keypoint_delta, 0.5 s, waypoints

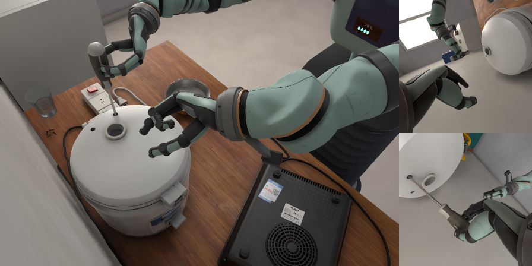R -181 387 446, -84 8 -53, 53 5 -84, 23, tips 13 20 104, 19 57 105, 5 56 105. L -65 351 248, -81 47 -36, 41 0 -91, 15, tips 13 -20 104, 13 -59 105, 5 -37 62. Camera 778, 1 80 59, 100 -1 0

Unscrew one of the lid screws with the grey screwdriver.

R510492441486510591447511608t504516496i500493498m500492497 L499500500499501504503501495t500500500i500500500m500500500
